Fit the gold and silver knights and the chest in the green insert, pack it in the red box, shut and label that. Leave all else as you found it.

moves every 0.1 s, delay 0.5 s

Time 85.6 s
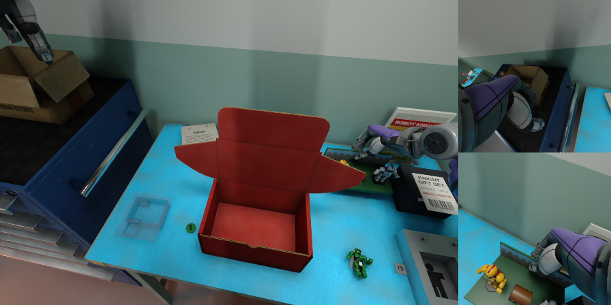C547 R586611358475596511511491599000t514540624i522554625m504553625r490543556e607570254 L408544362510599489563485424034t515478624i523429626m506429625r490460566e398505277 E492547

R479457515501499500500
R479458515500498500500
R478456516t502527488m501489494r500501500
R478457516501499501500
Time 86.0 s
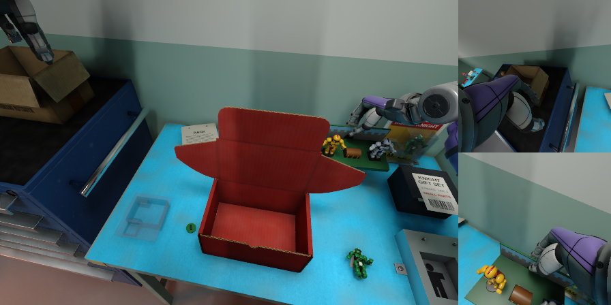C547 R577592365475596511509491599000t514540624i522554625m504553625r490543556e605567265 L408544362510599489563485424034t515478624i523429626m506429625r490460566e398505277 E492547

R479458515501499501500
R480460514501498500500
R488476509
R495490503
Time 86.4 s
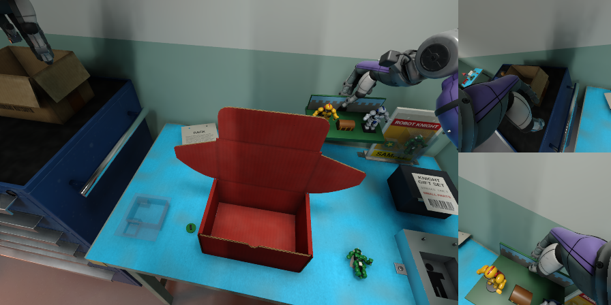C547 R568573372475596511507490599000t514540624i522553625m504553625r490543556e600562278 L408544362510599489563485424034t515478624i523429626m506429625r490460566e398505277 E492547

hold
hold
R501500500 B499500499
B493501495
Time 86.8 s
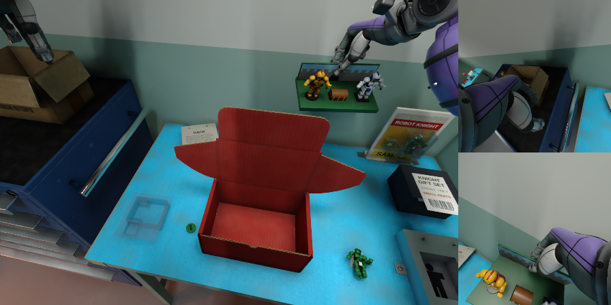C547 R560558378474596512505489599000t514540624i522553625m506553625r490543556e593556289 L408544362510599489563485424034t515478624i523429626m506429625r490460566e398505277 E492547

B481503488
B468505480
R500497495 B456507472
B447508466
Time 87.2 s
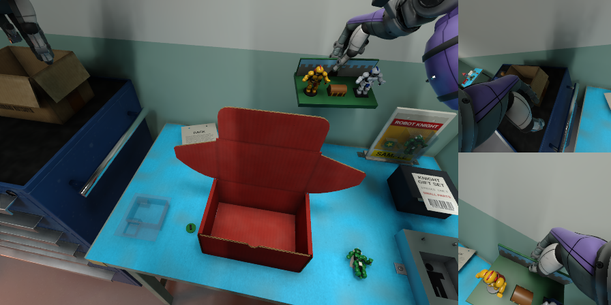C547 R560557378474596512505489599000t514540624i522553625m506553625r490543556e593556289 L408544362510599489563485424034t515478624i523429626m506429625r490460566e398505277 E492547

B440510461
B439510460
B440510461
B444509464
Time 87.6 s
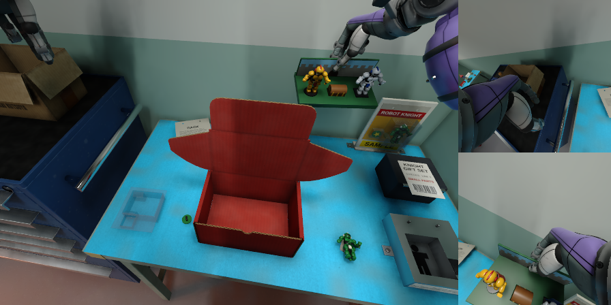C547 R560558378474596512505489599000t514540624i522553625m506553625r490543556e593556289 L408544362510599489563485424034t515478624i523429626m506429625r490460566e398505276 E492547

B450508467
B459507472
B471505480
B484502489
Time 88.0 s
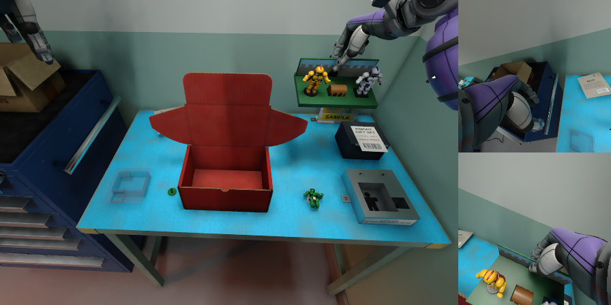C547 R560557378474596512505489599000t514540624i522553625m506553625r490543556e593556289 L408544362510599489563485424034t515478624i523429626m506429625r490460566e398505277 E492547

hold
hold
hold
hold
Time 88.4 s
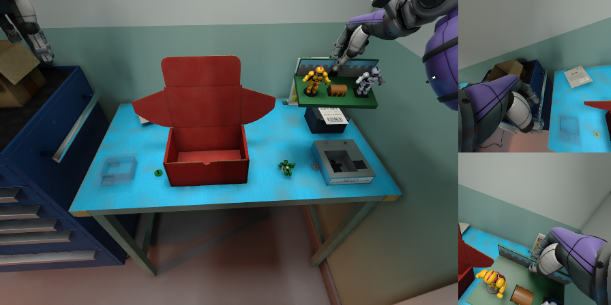C546 R560557378474596513505488599000t514540624i522553625m506553625r490543556e593556290 L408544362510599489563485424034t515478624i523429626m506429625r490460566e397506278 E492547

hold
hold
hold
hold
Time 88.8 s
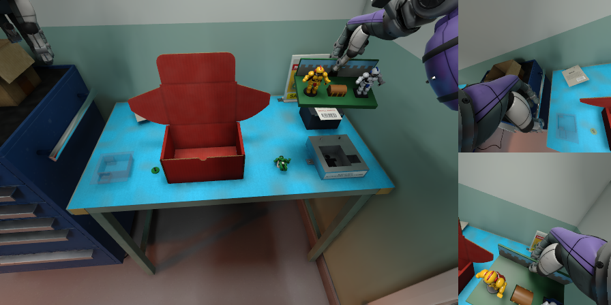C547 R560558378474596512505489599000t514540624i522553625m506553625r490543556e593556288 L408544362510599489563485424034t515478624i523429626m506429625r490460566e398505276 E492547

hold
R480507498
R461514496501499500500
R452518496501498500500
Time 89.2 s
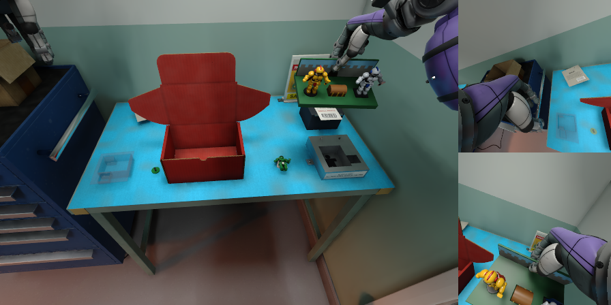C547 R560558378474596512505489599000t514540624i522553625m506553625r490543556e593556289 L408544362510599489563485424034t515478624i523429626m506429625r490460566e398505277 E492547

R453517496
R454517496501499500500
R454517496501498500500
R453517496
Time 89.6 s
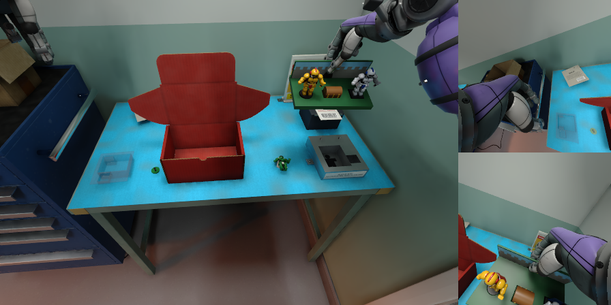C547 R552561377474596513504488599000t513540624i522553625m506553625r490543556e590559290 L408544362510599489563485424034t515478624i523429626m506429625r490460566e397505277 E492547

R453517496501498500500
R454517495
R453517495501498500500t502527487i499488495
R454517496
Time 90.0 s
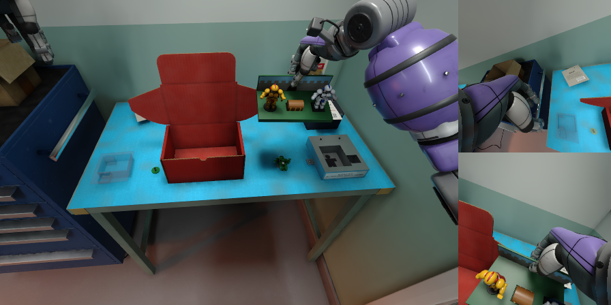C547 R532568376474596513502487599000t513540624i522553625m506553625r490543556e582565293 L408544362510599489563485424034t515478624i523429626m506429625r490460566e398505277 E492547

R453518496501499500500
R453517496501499500500e472507504
R453517495501498500500i498490495e472505503
R454517496
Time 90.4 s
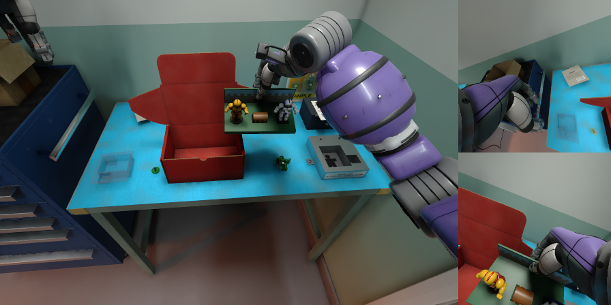C547 R511576374474596514499485599000t513540624i522553625m506553625r490543556e571570295 L408544362510599489563485424034t515478624i523429626m506429625r490460566e398505277 E492547

R458515496501499501500
R473510497
R491503499
hold
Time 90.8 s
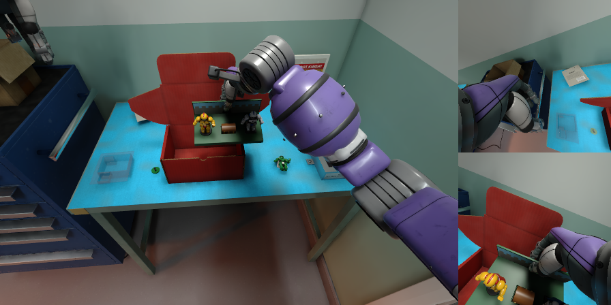C547 R491583372474595515497484599000t513540624i523552625m506554625r490543556e558573297 L408544362510599489563485424034t515478624i523429626m506429625r490460566e398505277 E492547

hold
R499505507
R498512514
R498519513500500499500t503527487
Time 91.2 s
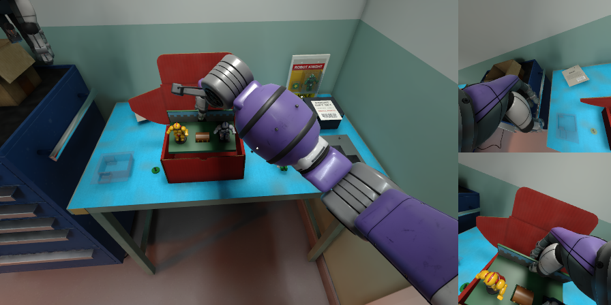C547 R479588372473595515497483598000t513540624i523553625m506554625r490543556e549575297 L408544362510599489563485424034t515478624i523429626m506429625r490460566e398505277 E492547

R499524508
R500528504501501500500
R501530501
R500531500
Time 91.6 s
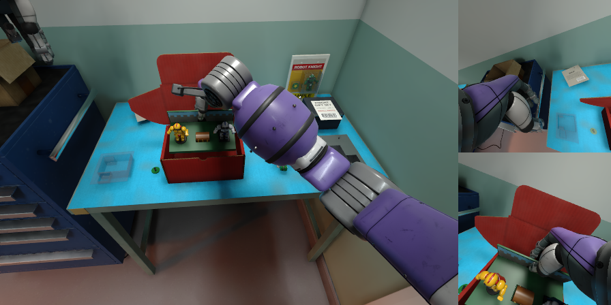C547 R479591375473595515496483599000t513540624i523553625m506554625r490543556e548574298 L408544362510599489563485424034t515478624i523429626m506429625r490460566e398505277 E492547

R500531500501500500500e501508493
R500531500
R501530500
R500522500501500500500
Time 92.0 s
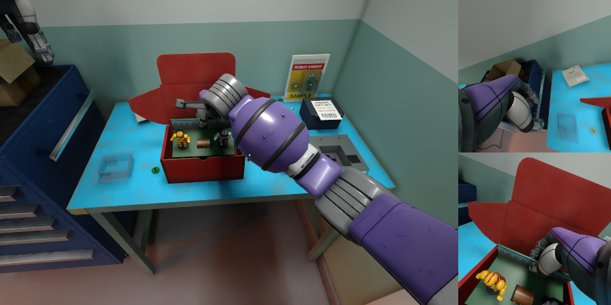C547 R478602377473595516497482598000t514540624i523553625m506554625r490543556e547578295 L408544362510599489563485424034t515478624i523429626m506429625r490460566e398505277 E492547

R500517499502500500500
R500512499502500500500
R500511499502500500500
R500511500503500500500
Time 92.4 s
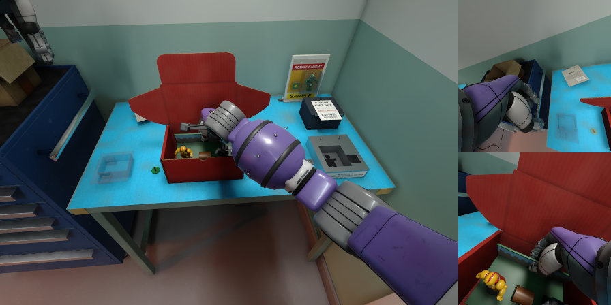C547 R478616377473595517497481598000t514540624i523553625m506554625r490543556e546581292 L408544362510599489563485424034t515478624i523429626m506429625r490460566e398505277 E492547

R500511500
R500507499t503525488i497487494m499486493
R500502499501500501500
hold
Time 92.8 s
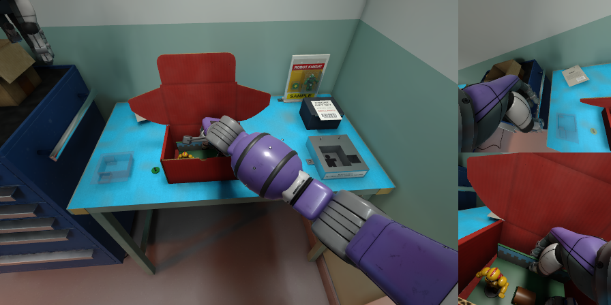C547 R478622377474594520497478598000t514541624i523554625m506554625r490543556e545584290 L408544362510599489563485424034t515478624i523429626m506429625r490460566e398505277 E492547

hold
hold
hold
R500500501
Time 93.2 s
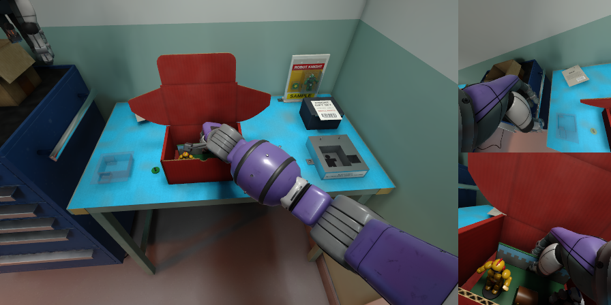C547 R478625377473594522497476597000t514541623i523554625m504555625r490543556e545585288 L408544362510599489563485424034t515478624i523429626m506429625r490460566e398505277 E492547

hold
R500500501
hold
hold
hold
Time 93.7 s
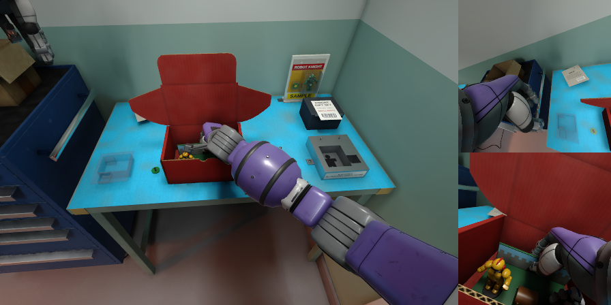C547 R478625377473594522497476597000t514541623i523554625m503554625r490543556e545585288 L408544362510599489563485424034t515478624i523429626m506429625r490460566e398505277 E492547

Rt502513495i499493497m502493496
Rt499500500i500499500m500499500
Rt500499500i500501500m499501500
Rt500499500i500502500m499502500
Rt500499500i500502500
Rt500498500i500502500m499503500
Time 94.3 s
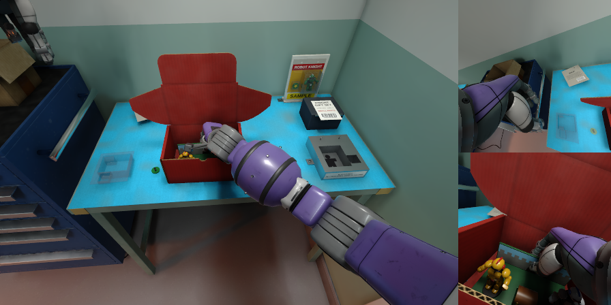C547 R478625377473594522497476597000t514541624i523555625m503555625r490543556e545585288 L408544362510599489563485424034t515478624i523429626m506429625r490460566e398505277 E492547

Rt500496500i499503500m499504500
Rt500497500
Ri500501500m499503500
hold
Rm500502500
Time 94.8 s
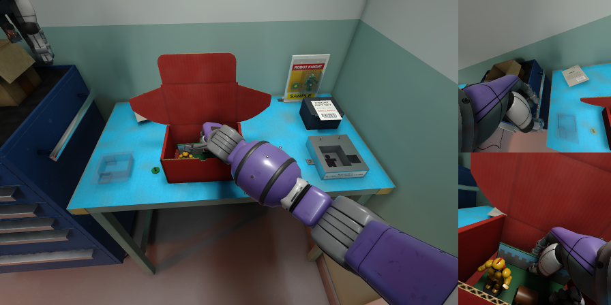C547 R478625377473594523497476597004t513539624i524558626m503557626r490543556e545585288 L408544362510599489563485424034t515478624i523429626m506429625r490460566e398505277 E492547

hold
hold
Rm500501500
R500488498t501494500i500505499m500507499r500498504 L509501503502503501500t500499500i500502500
R501467494t501491500i500509499m502510499r500499505 L526501509505507502500t500495499i500504499m500503499r500500499
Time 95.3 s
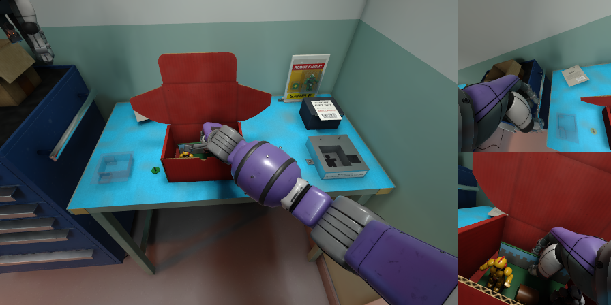C547 R478625377473594523497476597009t513536624i523560626m502560625r490543556e545585288 L408544362510599489563485424034t515478624i523429626m506429625r490460566e398505277 E492547

R503454488m503509500r500499505e515494506 L538502513506511503500t500498500m500502500r500500501
R506454480499499500500t501495500i500503500m504505500r500499505e519495504 L542502515507512503500t500498500m500501500r500500501
R513461474499499501500m503499501r500499504e525500497 L541502514507511503500t500495499i500503500m500502500r500500499
R522467470500498504500m501497501r500499504e533504490 L540502514507511503500t500499500i500499500m500501500r500499500
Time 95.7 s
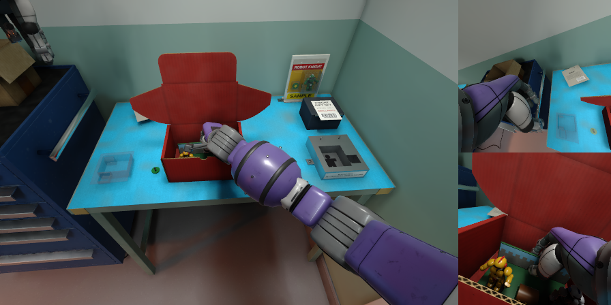C547 R478625377473594522497476597010t513536624i523560626m502561625r490543556e546585288 L408544362510599489562485423034t515478624i523429626m506429625r490460566e398506277 E492547

R531478468501497506500e542506482 L541502514508512502500t500496499i500501500m500503499r500500499
R537491469501497507500e548507475 L542502514508512502500t500501500i500499500m500501500r500500501
R537504473501497507500 L541502514507512503500t500498500i500501500m500501500r500501500
R535515477500496508500 L539503514507511503500t500495499i500503499m500502499r500500498
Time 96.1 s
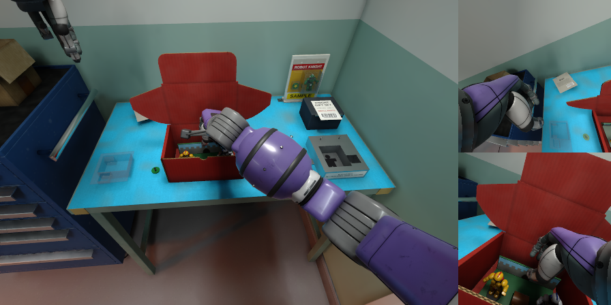C547 R480606371472593522497476597027t515527624i523568625m506571625r490541563e554584289 L424545368504600497550495414028t515475624i523433625m506431625r490460566e402506280 E492547

R527515483500497506500 L539502515508511503500t500492498i500504499m500503499r500500497e518499511
R512508492 L540502514508512503500t499503501i500499501m500499501r500500501
L540502514507512503500r500500502
L539504514507511503500i500497501m500498501
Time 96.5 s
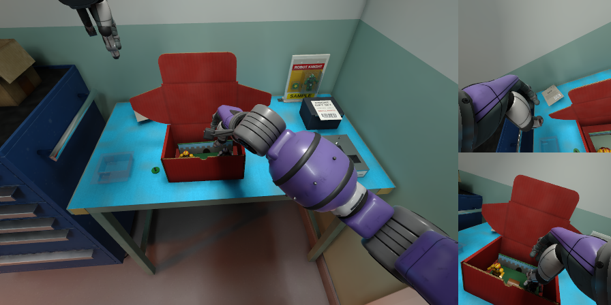C547 R493598357464590523496473596026t515526624i523567625m506568626r490541566e573586279 L441546374501600508534507406024t515472624i523433625m506433625r490460566e408507285 E492547

L530502511506509502500
L514501505
L503500501
hold
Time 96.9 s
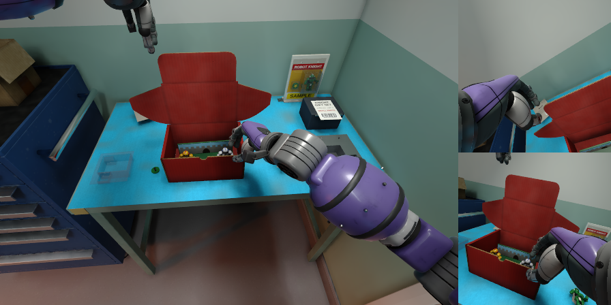C547 R502603351457587523494472596026t515526624i523567625m506568626r490541566e581587271 L459547381498598519516519403020t515469623i524435625m506434625r490460565e416507290 E492547

hold
L500500500
hold
Le499509502
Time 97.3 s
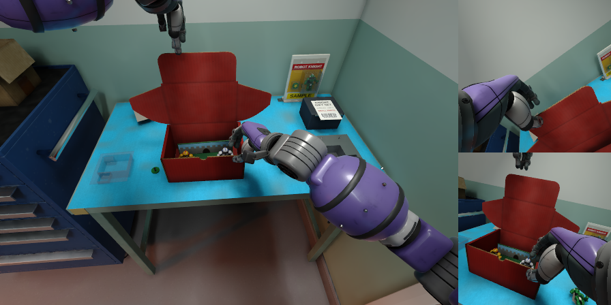C547 R502603351457587522494473596026t515526624i523567625m506568626r490541566e581587271 L469547385498597525506525403025t514473624i524433625m506433625r490460566e420509292 E492547

Le498520504
Le498528505
Le500528505
Le502527504
L501499500e505526504
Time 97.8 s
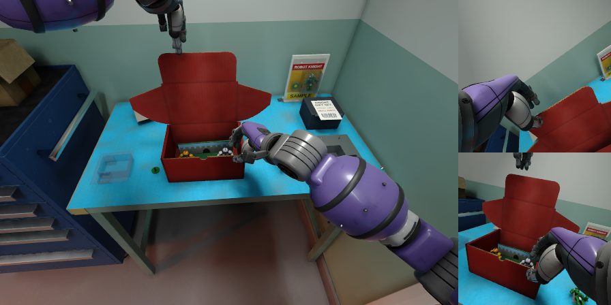C547 R502603352457587522494473596026t515526624i523567625m506568626r490541566e581587271 L469547385498597525506526403025t514473624i524433625m506433625r490460566e420510293 E492547

Le507527503
Le508527503
Le510525503
Le512526502
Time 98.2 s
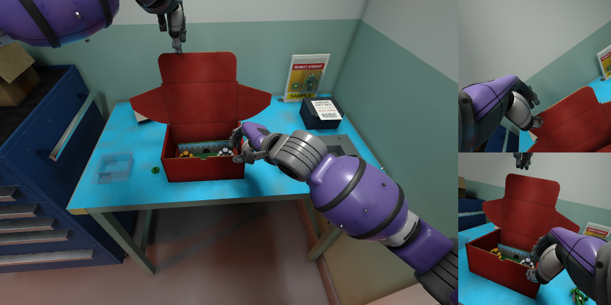C547 R502603351457588522494473596026t515526624i523567625m506568626r490541566e581587271 L469547385498597525506525403026t514473624i524433625m506433625r490460566e420522295 E492547

hold
Le505508500
hold
hold
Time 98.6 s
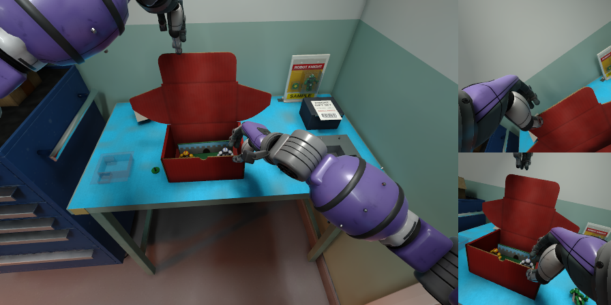C547 R502603351457588522494473596026t515526624i523567625m506568626r490541566e581587271 L469547385499597525506525403026t514473624i524433625m506433625r490460566e424533296 E492547

hold
R496509503500500501500 L500507503
R492518505 L500515505500501500500
R490522506 L501519506
